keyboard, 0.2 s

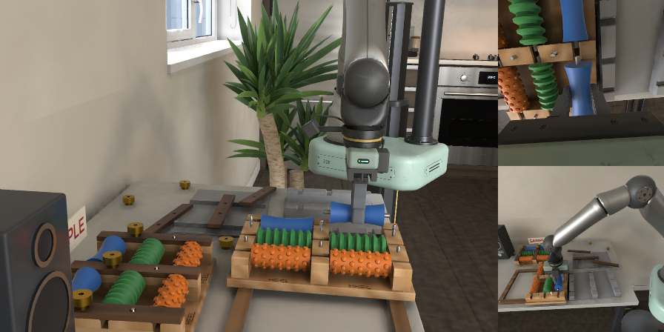R 193 322 910, 1 100 1, 13 -1 99, 31. Base. Camera 409, 0 26 97, 100 -2 0

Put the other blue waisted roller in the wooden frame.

> d1 f4 s1 x31
